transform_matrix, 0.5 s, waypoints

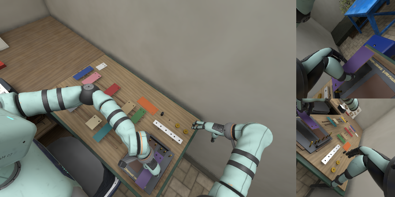R 554 -384 1025, 0 0 -100, 0 100 0, 81, tips 13 -10 103, 18 89 104, 3 90 105. L 298 -287 955, -1 0 -100, 0 100 0, 26, tips 13 -12 104, 12 -63 105, 5 -37 53. Base. Camera 220 -240 1599, 47 24 -85, 61 -79 11
right matrix: -1.000 0.001 0.003 0.554 0.001 1.000 0.001 -0.384 -0.003 0.001 -1.000 1.025; gripper: 0.081; thumb: 0.013 -0.010 0.103; index: 0.018 0.089 0.104; middle: 0.003 0.090 0.105
left matrix: -1.000 -0.004 -0.008 0.298 -0.004 1.000 -0.002 -0.287 0.008 -0.002 -1.000 0.955; gripper: 0.026; thumb: 0.013 -0.012 0.104; index: 0.012 -0.063 0.105; middle: 0.005 -0.037 0.053
base: 0.000 0.000 0.000

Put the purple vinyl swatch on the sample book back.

right matrix: -1.000 0.001 0.003 0.554 0.001 1.000 -0.001 -0.383 -0.003 -0.001 -1.000 1.025
left matrix: -1.000 -0.004 0.004 0.301 -0.004 1.000 -0.011 -0.293 -0.004 -0.011 -1.000 0.945; gripper: 0.011; thumb: 0.013 -0.028 0.101; index: 0.014 -0.048 0.102; middle: 0.005 -0.038 0.052
